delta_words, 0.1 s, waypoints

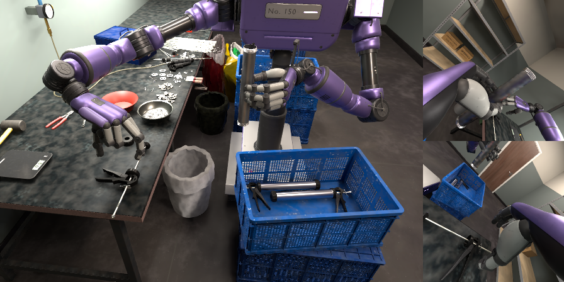R -349 723 856, 9 96 -25, 96 -15 -22, 143, tips 26 -3 218, 41 166 219, 11 166 219, -17 70 116, -37 69 104. L 149 554 1073, -99 1 -14, -14 -1 99, 44, tips 27 -47 217, 37 -117 219, 7 -117 219, -21 -116 213, -48 -116 191. Camera 1635, 0 62 79, 100 0 0

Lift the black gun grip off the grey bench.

R left 1 down 21 near 1 tipaway 1 cw 2 tipleft 2 close 1t500500500i500500500m500500500r500500500l500500500 L up 1 tipnear 1 close 14t499472492i499516496m500507498r501504499l500500500
